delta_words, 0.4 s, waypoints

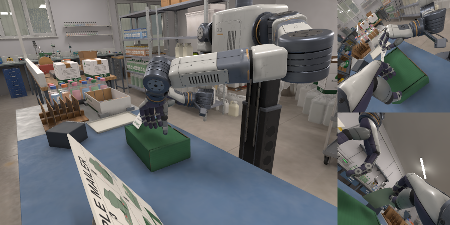R -85 256 783, -90 43 -6, -41 -88 -23, 0, tips 15 40 123, 21 51 125, 4 51 125, -12 46 121, -27 49 109. L -39 285 634, 10 99 4, 39 0 -92, 47, tips 15 -16 124, 21 -78 125, 4 -78 126, -12 -78 122, -28 -80 109. Base. Camera 428, -2 35 94, 100 5 0

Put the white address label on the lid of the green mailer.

R right 19 down 10 near 28 tipaway 0t501511496i499492497m501496498r500500500l500500500 L right 0 close 1t500500500i500500500r500500500l500501500 B500500500
